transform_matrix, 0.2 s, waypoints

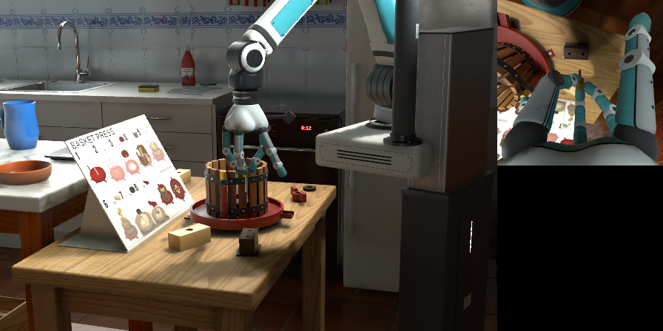R 214 421 208, 0 1 -100, 33 94 1, 11, tips 0 -13 146, 98 -32 141, 7 11 147, -8 11 147, -100 -32 140. Base. Camera -782 1650 578, 61 -76 -23, -78 -62 -2
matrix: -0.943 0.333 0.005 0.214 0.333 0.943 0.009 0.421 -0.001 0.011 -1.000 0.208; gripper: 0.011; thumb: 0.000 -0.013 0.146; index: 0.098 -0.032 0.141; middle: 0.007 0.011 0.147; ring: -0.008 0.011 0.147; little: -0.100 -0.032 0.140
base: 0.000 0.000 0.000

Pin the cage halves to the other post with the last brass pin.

matrix: -0.857 0.515 -0.001 0.244 0.515 0.857 0.003 0.383 0.002 0.002 -1.000 0.236; gripper: 0.000; thumb: 0.000 0.003 0.136; index: 0.100 -0.033 0.140; middle: -0.001 -0.002 0.138; ring: 0.000 -0.001 0.139
